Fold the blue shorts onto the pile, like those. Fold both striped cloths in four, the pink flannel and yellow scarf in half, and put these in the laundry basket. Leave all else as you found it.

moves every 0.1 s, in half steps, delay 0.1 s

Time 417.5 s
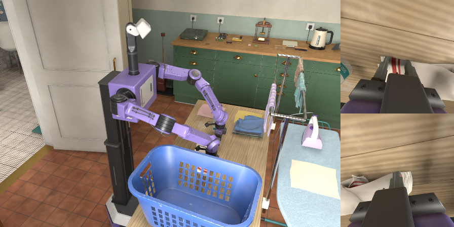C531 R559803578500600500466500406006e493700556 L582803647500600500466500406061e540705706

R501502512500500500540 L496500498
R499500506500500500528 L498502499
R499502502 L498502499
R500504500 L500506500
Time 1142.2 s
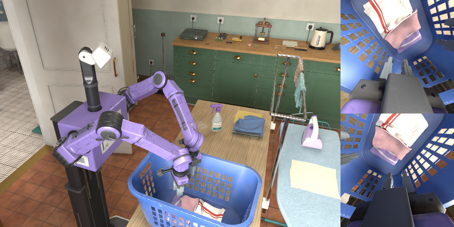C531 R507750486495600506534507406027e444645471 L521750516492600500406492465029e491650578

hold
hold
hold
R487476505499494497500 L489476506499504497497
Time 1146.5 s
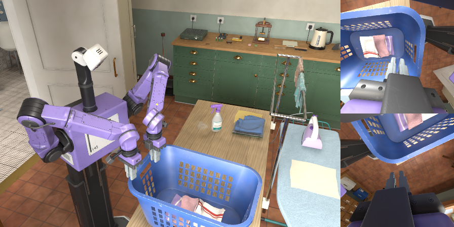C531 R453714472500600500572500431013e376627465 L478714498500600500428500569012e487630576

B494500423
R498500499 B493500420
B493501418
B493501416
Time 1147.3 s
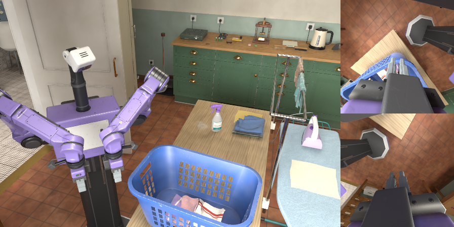C531 R403714458500600500531500405013e332627489 L438714469500600500470500595012e483630534

B494501419
B494501421
B494501424
B494501427
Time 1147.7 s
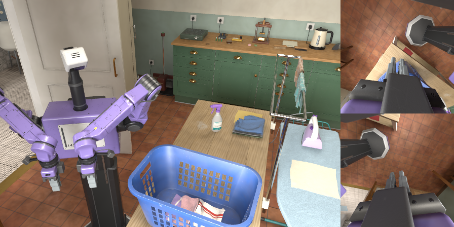C531 R378714461500600500507500400013e316627508 L414714463500600500493500600012e474630515

B494501432
B495501436
B495500441
R503500499 L503500499 B496500446
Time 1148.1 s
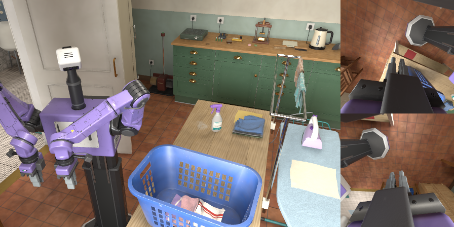C531 R361714467500600500490500401013e309627521 L397714462500600500511500599012e466630504

L503500499 B496500452
B497500458
B497500465
B498500472
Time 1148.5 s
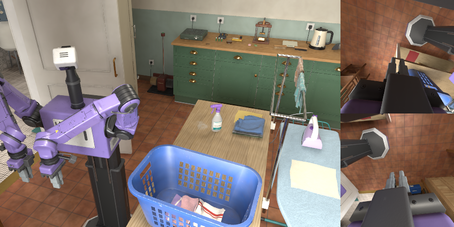C531 R347714474500600500475500403013e304627538 L382714464500600500526500597012e455630494

B498500478
R503500499 L503500499 B499500485
B499500493
B499500498
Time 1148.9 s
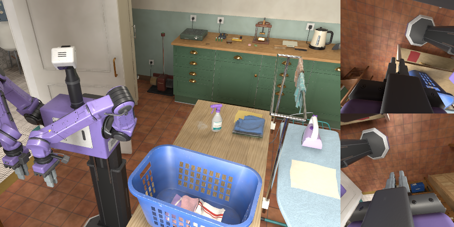C531 R343714476500600500470500405013e303627543 L377714465500600500530500595012e451630492

B495500500
R502498501 B490500501
L500498504500498500500 B484500501
B479500501
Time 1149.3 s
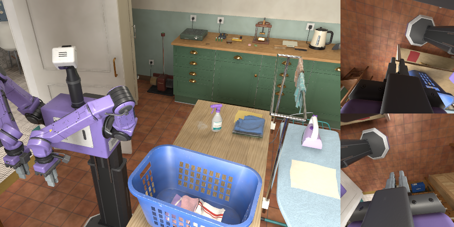C531 R344714479500600501470501405013e304627546 L378714468500600500530500595012e453630496

B474500501
L503498503 B469500501
Le504506495 B465500501
B461500500
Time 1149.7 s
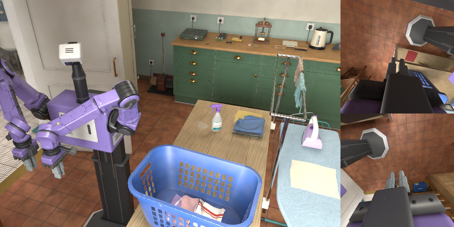C531 R348714492500600500470500405013e308627559 L382714481500600500530500596012e457631508

B456500500
B451500500
B448500500
B444500500
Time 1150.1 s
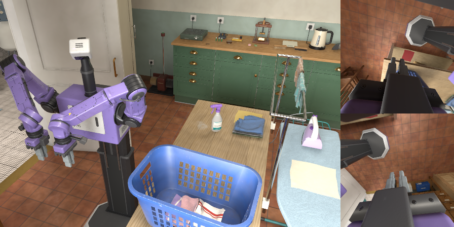C531 R353714509500600500470500405013e312627573 L388714498500600500530500595012e461631522

B441500500
B438500500
B435500500
B432500500
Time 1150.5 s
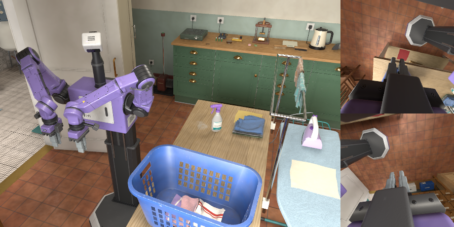C531 R362714537500600500470500405013e322627604 L396714526500600500530500595012e471631553

B430500500
B429500500
B428500500
B426500499
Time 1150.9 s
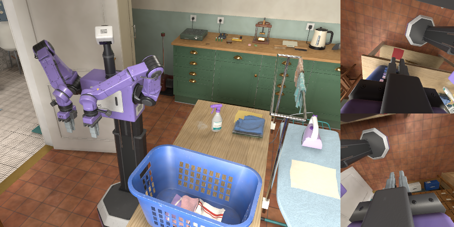C531 R371714567500600500470500405013e331627634 L406714556500600500530500595012e480631582

B425500499
B425500500
B426500500
R500500500 B426500500
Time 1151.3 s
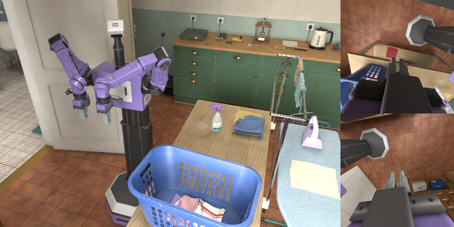C531 R381714599500600500470500405013e341627665 L415714587500600500530500595012e490631613

B426500500
B427500500
B429500500
B431500500
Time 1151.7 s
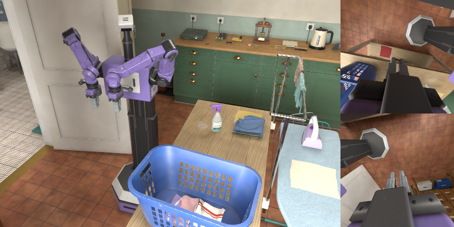C531 R390714629500600500470500405013e350627695 L425714617500600500530500595012e499631643

B433500500
B436500499
B439500499
B441500500
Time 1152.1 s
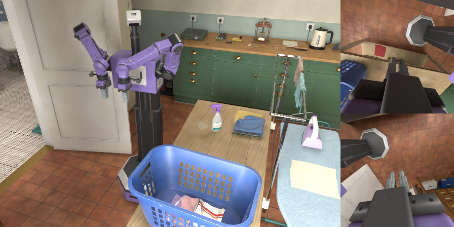C531 R399714656500600500470500405013e359627722 L433714644500600500530500595012e508631670

B444500500
B449500500
B453500500
B457500500
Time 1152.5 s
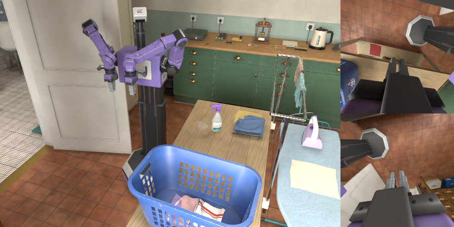C531 R405714675500600500470500405013e364627739 L439714664500600500530500595012e513631687

B461500500
B466500500
B470500500
B475500500
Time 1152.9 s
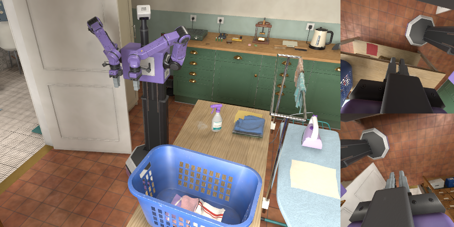C531 R410714692500600500470500405013e370627758 L445714681500600500530500595012e519631707

B480500500
B486500500
B491500500
hold
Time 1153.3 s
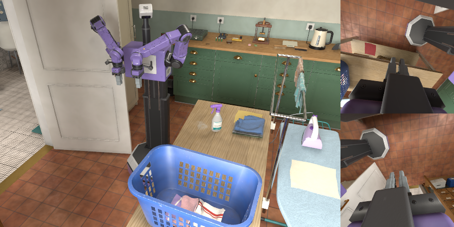C531 R412714699500600500470500405013e372627765 L447714687500600500530500595012e521631713

B499500502
B500500507
B501500515
B502500523
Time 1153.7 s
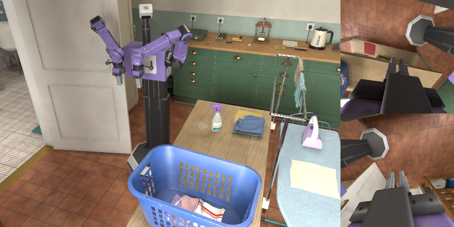C531 R414714697500600500472500404013e373627763 L448714687500600500528500596012e523631714

B502500530
R503500499 B502501537
R503500499 B503501543
L502500501 B504501548
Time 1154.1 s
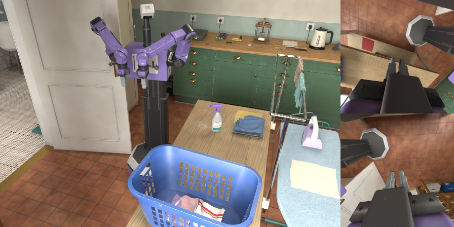C531 R424714692500600500482500402013e376627753 L459714685500600500517500598012e530631721

B504501553
B504501559
B504501564
R502500501 B505501568
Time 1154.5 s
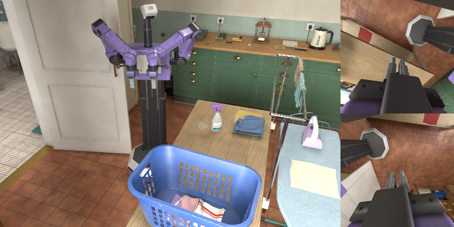C531 R441714685500600500500500400013e383627737 L477714685500600500500500600012e541631732

L502500501 B505501572
B505501576
B505501579
R502498501 B505501581
